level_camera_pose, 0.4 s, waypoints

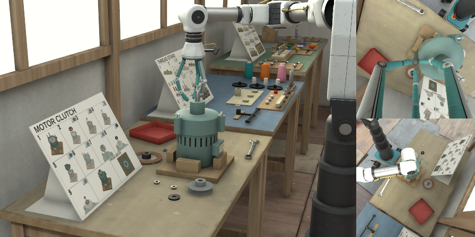R 54 462 1750, -1 100 0, -35 0 -94, 25, tips 0 -19 200, 16 10 199, -17 10 199. Base. Camera 696, 0 29 96, 100 -1 0
R514616687499600500465500406025t500500500i500500500m500500500 B500500500

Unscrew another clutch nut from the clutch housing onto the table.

R514620687500600500465500406026i499500500
